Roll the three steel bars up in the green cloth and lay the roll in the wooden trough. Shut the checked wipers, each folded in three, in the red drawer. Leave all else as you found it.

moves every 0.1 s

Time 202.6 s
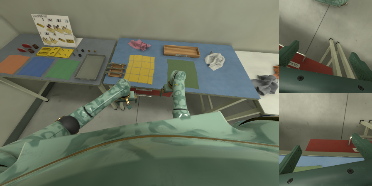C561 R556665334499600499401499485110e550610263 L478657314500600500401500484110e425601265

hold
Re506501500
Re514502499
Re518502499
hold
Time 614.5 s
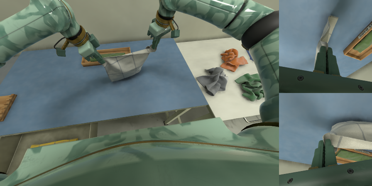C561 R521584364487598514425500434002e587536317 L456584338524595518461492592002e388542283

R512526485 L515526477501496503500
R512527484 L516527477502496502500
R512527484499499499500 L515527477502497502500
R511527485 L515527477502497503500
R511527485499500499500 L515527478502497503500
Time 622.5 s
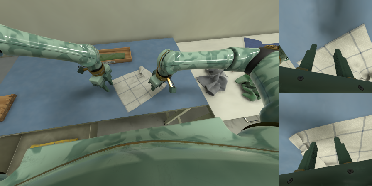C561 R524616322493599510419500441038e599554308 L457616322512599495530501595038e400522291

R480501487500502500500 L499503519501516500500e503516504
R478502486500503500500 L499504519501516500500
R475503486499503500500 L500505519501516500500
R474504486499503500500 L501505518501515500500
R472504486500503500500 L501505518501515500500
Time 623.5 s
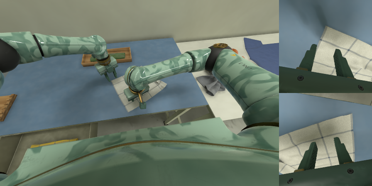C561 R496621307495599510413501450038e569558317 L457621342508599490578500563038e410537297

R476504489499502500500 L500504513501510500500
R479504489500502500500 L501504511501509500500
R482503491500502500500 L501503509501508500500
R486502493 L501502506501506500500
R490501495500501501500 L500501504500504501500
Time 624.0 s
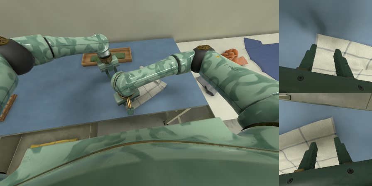C561 R484623301496600509411501454038e556560317 L457623348506599489588500548038e415541299

R494501496 L500500503500503500500
R497501498 L501500502
R499500499
hold
hold
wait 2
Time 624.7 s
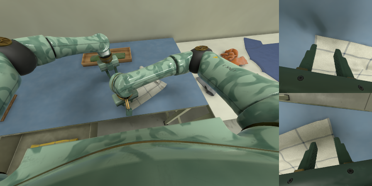C561 R483623301495599509411500454038e554560317 L457623349506599489588500547038e416542299

R503505498500499500500 L501504498
R506511496500497500500 L501510497
R508515494500495500500 L502514497e504505501
R508516494500495500500 L502515497
R506516495500495500500 L501514497
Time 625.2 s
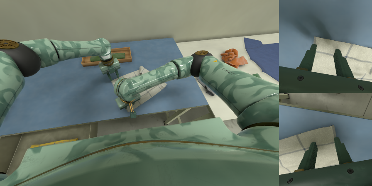C561 R486629299495599509414500449038e557565315 L458629347506599489588500547038e417544299

R504514497 L501512497
R503511498500499500500 L501509498
R502508499 L500506499
R500505500 L500504500
R499503500 L500503500
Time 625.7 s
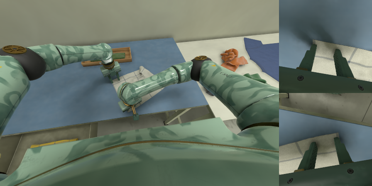C561 R487634298495599509416500446038e559568314 L458634347506599489588500547038e418548299

R500503500
hold
hold
R500503500500500500495 L500503500500500501494
R501503501500500500490 L501503500500500501490
hold
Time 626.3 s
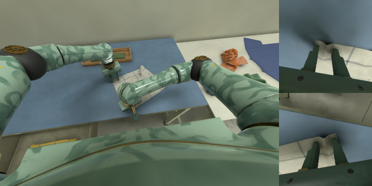C561 R487634298495599509416500446028e559568314 L458634348505599490588500547028e419548300

R502503501500500500494 L501503500500500500493
hold
R502503501500500500495 L501503500499500500495
L502503500
R502503501500500500495 L502503500500500500495
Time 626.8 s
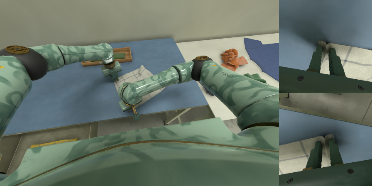C561 R488634299494599509416500446017e560568314 L459634348506599490588500547016e419548300

R502503502
R502503501500500499496e502505497 L501503499499500500497
R502503502e502504497 L501503500
R502503501500500500495e502502499 L502503500500500500495
R502503501 L502503500500500500500
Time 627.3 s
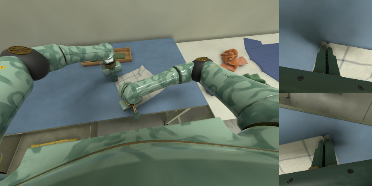C561 R488635299494599509416500446002e560569314 L460634348505599490588500547002e420548300

R502503501
R502503501
hold
hold
R504498501 L504497500
R506491501 L506491500
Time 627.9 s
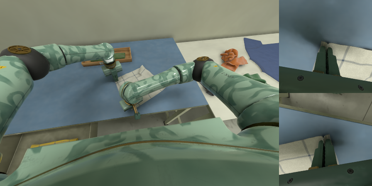C561 R489634299495599509416500446002e561569314 L460633348506599490588500547002e421548300

R508484501 L508484501
R509479501 L508479500
R511476502 L508476500500499500500
R513474503500498500500 L508475500500498500500
R515471504500496500500 L508471501499497500500e502480502
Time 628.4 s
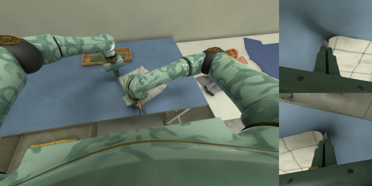C561 R495623300494599509417500445002e567560317 L465622348506599490588500548002e420541301

R516469505500495499500 L508468500499495500500e502477502
R517467506500494499500 L508467499500493500500
R517466507500493500500 L507466499500492500500
R516466508500493500500 L505466499500492500500
R515467508500492499500e519477500 L503466499500492500500
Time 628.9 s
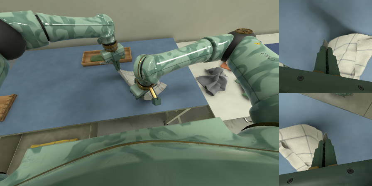C561 R504604304493599509424500436002e577546319 L468604348507599491581500559002e420529301

R513467509500491500500e518480498 L500466498499491499500
R512467510500490500500e517481497 L497467496499489499500
R511466512500489500500 L495466495500487500500
R510467513500488500500 L493466493500486500500
R510467515500486500500 L492467492499486500500e490473489
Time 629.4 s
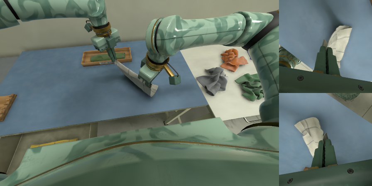C561 R510587309491599507436499423002e587535317 L467587347509599492568499573002e415516297

R508468516500485500500 L491468491499485500500
R506470516501486500500 L491470491499484500500
R504473515501486500500 L491472492500485500500
R503475515501486500500 L491475491500485500500
R501476515500486500500 L492476491499485500500e488489489
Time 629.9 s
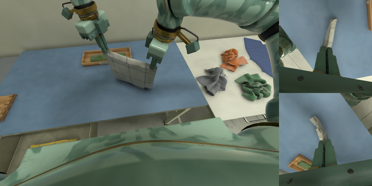C561 R514570319488599504462499407002e591528315 L462569342512599496541499591002e409503290

R500477516500486500500 L493477490499485500500
R500478517501486500500e494497502 L492478490500485500500
R500480516501487500500 L492479489500486499500
R500482515500487500500 L493481489499486500500
R499484515500488500500 L495484490499487500500e493490489
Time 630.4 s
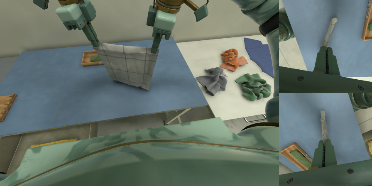C561 R514558328487599501488499401002e589525316 L458557336513599498514500599002e403496283

R499486514501489500500 L497487491500488500500e492496492
R499488513501490500500 L498489492500489500500e494496493
R499490512501490500500 L499490492500489500500
R499492512501491500500 L500491493500490500500
R499493510500492500500 L501492493500491500500
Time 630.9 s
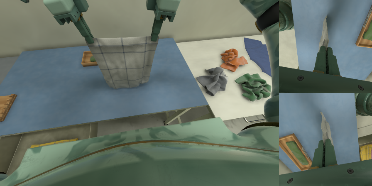C561 R513552335487599499506500400002e585524317 L457552332514599501495499600002e400492278

R499494508500493500500 L501494495500493500500
R499496505500495501500 L500496496499495500500
R500498502
hold
hold
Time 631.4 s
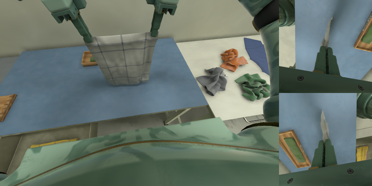C561 R513550338486599498515500401002e584523318 L457550330514599501485501599002e400491277

hold
hold
hold
hold
hold
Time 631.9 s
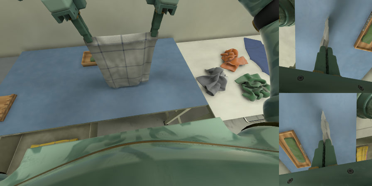C561 R513550338486599498515500401002e584523317 L457550330514599501485501599002e400491277

hold
hold
hold
hold
hold
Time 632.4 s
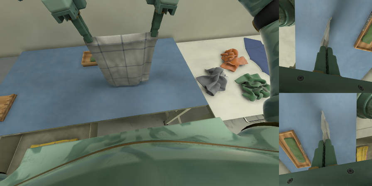C561 R513550338486599498515500401002e584523317 L457550330514599501485501599002e400491277

hold
hold
hold
B498501500
B492503500
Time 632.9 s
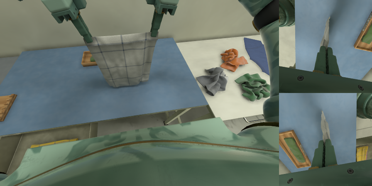C561 R513550338486599497515499401002e583523317 L457550330514599501485501599002e400491276

L500499498501500500500 B483507499
B473512499
R499498496 B464516499
R499498497501500499500 B456518499
B451520499
